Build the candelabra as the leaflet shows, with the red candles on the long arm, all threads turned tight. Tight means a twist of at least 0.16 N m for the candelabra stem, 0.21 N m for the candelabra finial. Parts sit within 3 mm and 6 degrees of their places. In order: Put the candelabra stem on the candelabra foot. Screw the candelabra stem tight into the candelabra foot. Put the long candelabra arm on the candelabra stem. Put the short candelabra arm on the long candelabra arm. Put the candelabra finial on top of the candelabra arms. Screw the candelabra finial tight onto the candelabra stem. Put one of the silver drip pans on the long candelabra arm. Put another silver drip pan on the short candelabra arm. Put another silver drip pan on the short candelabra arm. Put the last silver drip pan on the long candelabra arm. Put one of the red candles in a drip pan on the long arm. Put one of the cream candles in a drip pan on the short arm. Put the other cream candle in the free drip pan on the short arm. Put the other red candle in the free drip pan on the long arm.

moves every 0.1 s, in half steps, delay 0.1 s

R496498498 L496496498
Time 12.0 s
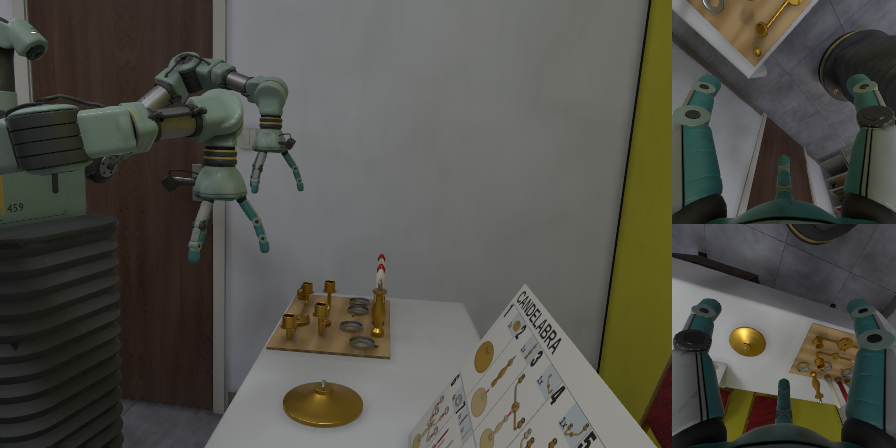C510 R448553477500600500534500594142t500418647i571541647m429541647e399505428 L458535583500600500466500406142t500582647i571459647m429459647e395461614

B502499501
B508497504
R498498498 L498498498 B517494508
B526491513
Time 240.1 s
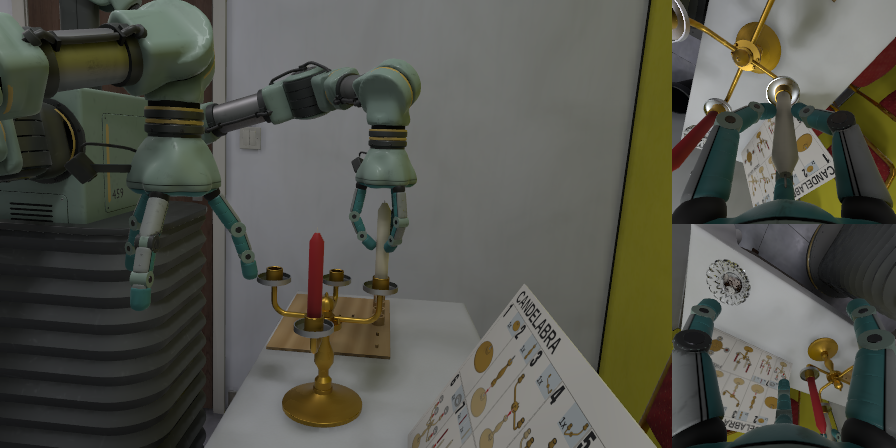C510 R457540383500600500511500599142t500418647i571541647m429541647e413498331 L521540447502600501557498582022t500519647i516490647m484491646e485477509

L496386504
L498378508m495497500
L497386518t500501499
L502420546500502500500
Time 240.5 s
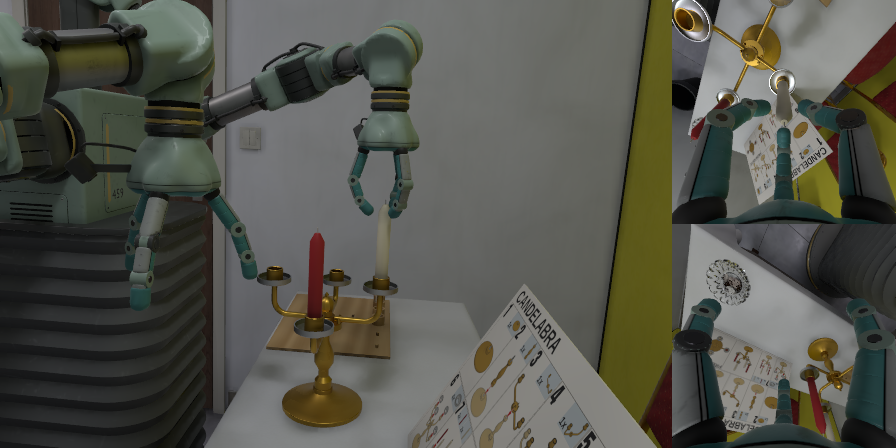C510 R457540383500600500511500599142t500418647i571541647m429541647e413498331 L521525447502600501557498582037t500527647i523487647m478487646e481470507

L505460576
L511502606500504502500
L513528624
L514544634500504502500
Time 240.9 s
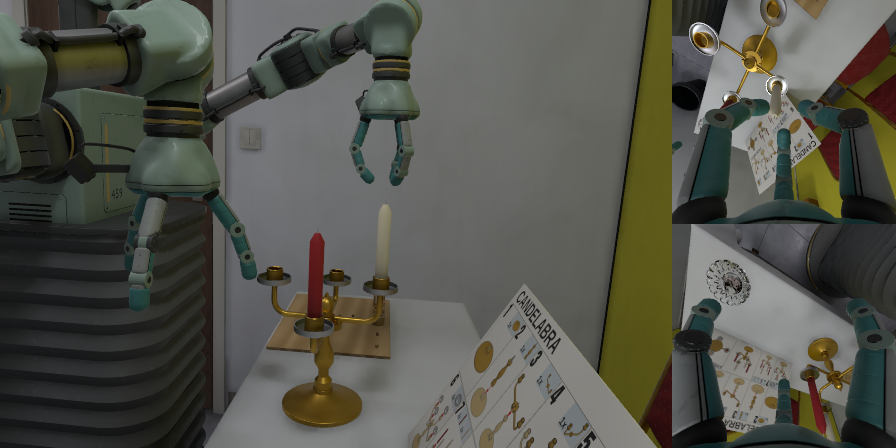C510 R457540383500600500511500599142t500418647i571541647m429541647e414498331 L522516459502600501558498581038t500527646i524486647m477487647e481464519

L512548636
L512550634500504500500
L512548634500504500500
L512550634500504500500
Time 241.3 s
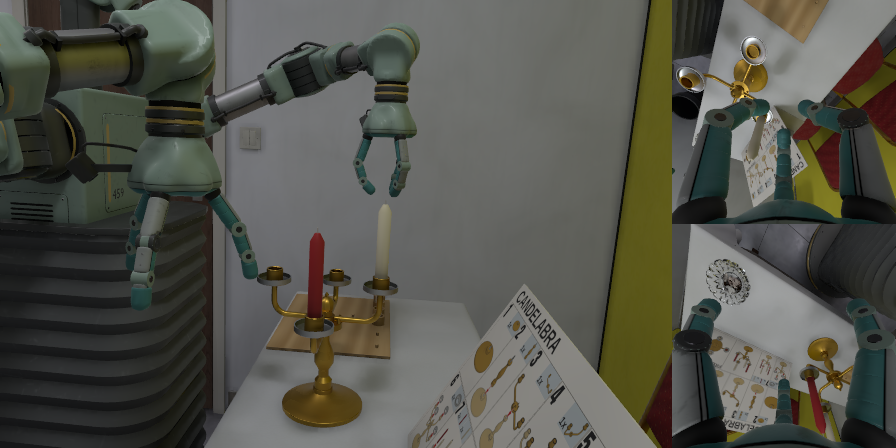C510 R457540383500600500511500599142t500418647i571541647m429541647e413498331 L524524481501600501560498580038t500527646i524486647m477487647e482468540

L512550636500504502500
L512550636500504502500
L514550636500504502500
L514548634500504500500
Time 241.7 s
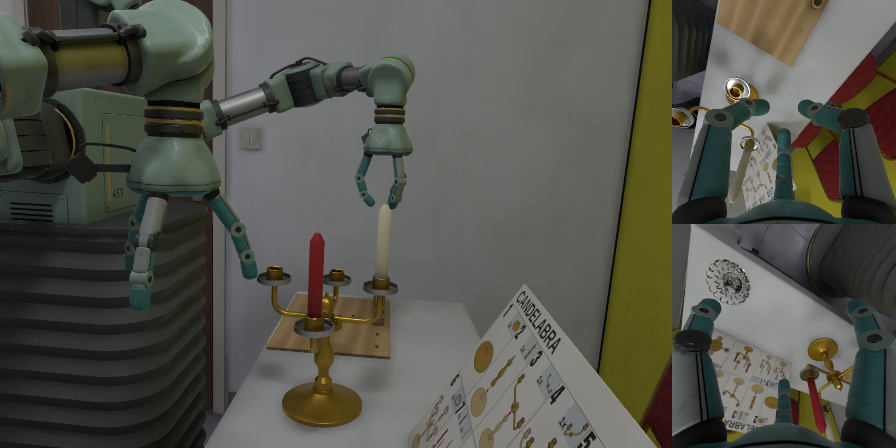C510 R457540383500600500511500599142t500418647i571541647m429541647e413498331 L527533503501600501561499579038t500527646i524486647m477487647e479473558

L514550634500504500500
L512548634500504500500
L512550634500504500500
L514548634500504500500
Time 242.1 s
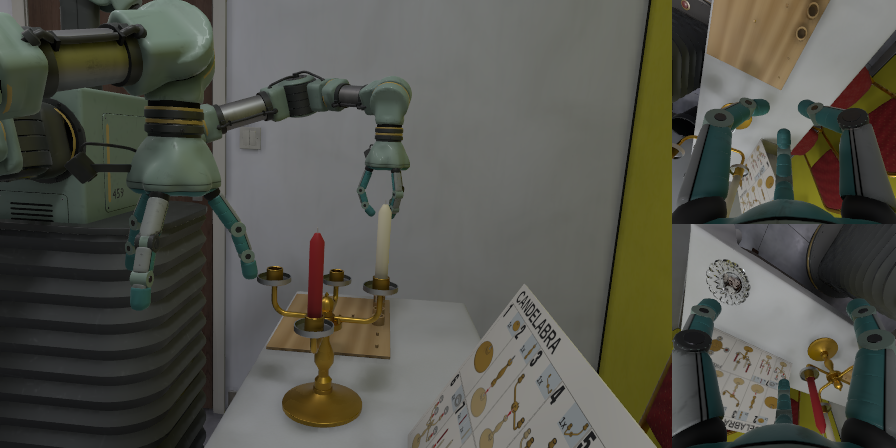C510 R457540383500600500511500599142t500418647i571541647m429541647e413498331 L529541525500600501563499577038t500527646i524486647m477487647e474479572

L514550634500504500500
L514550634500504500500
L514550634500504500500
L512548632500504500500
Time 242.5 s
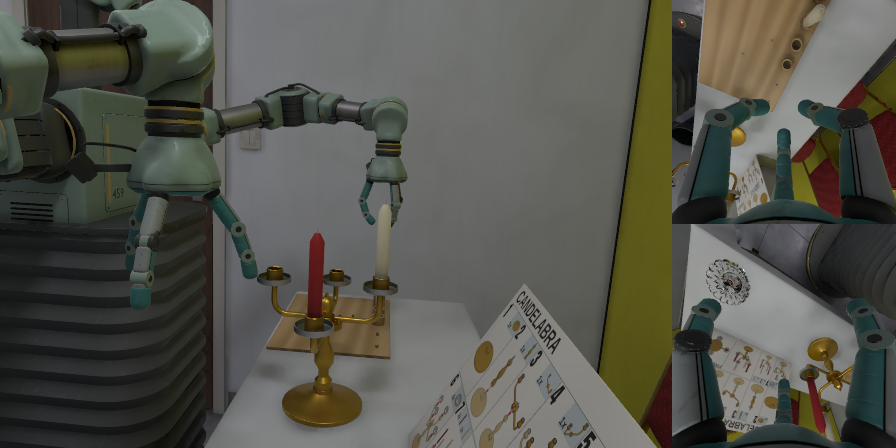C510 R457540383500600500511500599142t500418647i571541647m429541647e413498331 L532550546500600500565500576038t500527646i524486647m477487647e469485582

L511548628
L511548612500502500500
L508550592500502500500
L505558562
